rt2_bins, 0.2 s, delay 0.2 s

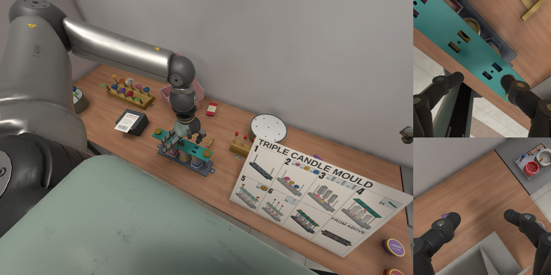R 601 -377 1132, 48 -33 -81, -50 -87 6, 52, tips 0 -36 145, 23 103 129, 0 34 146, -23 103 129. L 395 263 968, -1 0 -100, 66 -75 0, 45, tips 0 32 145, 23 -101 131, 0 -30 147, -23 -101 131. Base. Head 29 56. Camera 117 34 1532, 49 27 -83, 48 -88 0

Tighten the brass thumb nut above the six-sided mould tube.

0 128 128 128 128 128 128 148 128 128 128 128 128 128 128 128 128 128 128 128 128 109 128 128 128 136 165 128 128 128 128 128 128 128 128 128 128 128 128 128 128 128 128 128
